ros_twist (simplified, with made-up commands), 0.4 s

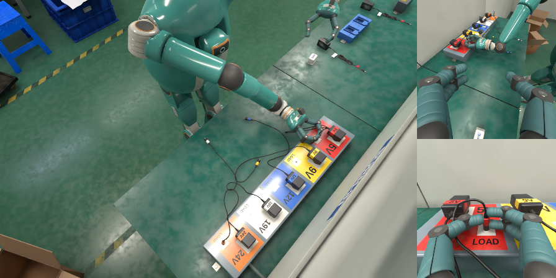R 657 63 872, 100 0 -8, 0 -100 3, 3, tips 0 -12 129, 12 8 130, -12 10 130. L 400 360 1043, 30 -81 -50, -94 -35 0, 68, tips 0 43 145, 12 -42 146, -12 -42 146. Base. Camera 745 -630 1841, -37 34 -86, 72 69 -3

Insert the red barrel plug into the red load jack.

right_twist: {linear: {x: 0.009, y: 0.001, z: 0.020}, angular: {x: 0.00, y: 0.00, z: 0.00}}
right_gripper: {position: 0.000}
right_thumb: {thumb_x: 0.000, thumb_y: 0.000, thumb_z: 0.000}
right_index: {index_x: 0.000, index_y: 0.000, index_z: 0.000}
right_middle: {middle_x: 0.000, middle_y: 0.000, middle_z: 0.000}
left_twist: {linear: {x: 0.000, y: 0.000, z: 0.000}, angular: {x: 0.00, y: 0.00, z: 0.00}}
left_gripper: {position: 0.068}
left_thumb: {thumb_x: 0.000, thumb_y: 0.000, thumb_z: 0.000}
left_index: {index_x: 0.000, index_y: 0.000, index_z: 0.000}
left_middle: {middle_x: 0.000, middle_y: 0.000, middle_z: 0.000}
cmd_vel: {linear: {x: 0.000, y: 0.000}, angular: {z: 0.000}}
